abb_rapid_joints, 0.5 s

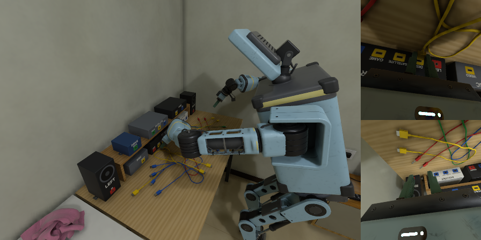R joints 67 82 -47 123 62 -66 42, 482 -412 165, 49 -1 -87, -1 100 -1, 33. L joints 101 16 -99 70 49 -59 69, 672 86 35, 53 0 -85, 0 100 0, 19. Torso joints 419. Base. Camera 166 805 706, 41 -78 -48, -89 -46 -1
T_ROB_R: MoveAbsJ [67.4,82.2,-47.4,122.9,62.5,-66.4,42.2], vmax, fine, tool0;
T_ROB_R: g_MoveTo 33.2;
T_ROB_L: MoveAbsJ [100.7,15.9,-98.7,70.1,49.4,-58.6,69.5], vmax, fine, tool0;
T_ROB_L: g_MoveTo 18.7;
Set_torso [419.1];
Set_base [0.0,0.0,0.0];

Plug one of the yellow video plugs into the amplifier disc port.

T_ROB_R: MoveAbsJ [67.4,82.2,-47.4,122.8,62.5,-66.4,42.2], vmax, fine, tool0;
T_ROB_L: MoveAbsJ [100.5,14.2,-98.0,65.5,50.8,-57.3,66.4], vmax, fine, tool0;
T_ROB_L: g_MoveTo 0.0;
